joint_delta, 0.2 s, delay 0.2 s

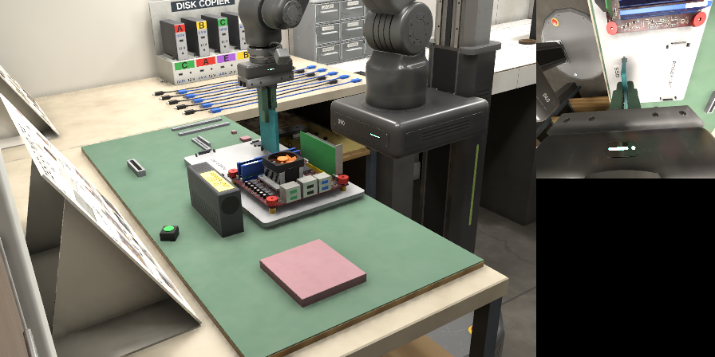R joints -8 30 114 0 36 -82, 408 -18 116, 0 0 -100, 100 0 0, 6. Torso joints 483. Base. Camera 966 997 483, -43 -80 -41, -87 50 -6

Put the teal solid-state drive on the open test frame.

R500514502500484500494 B500500500
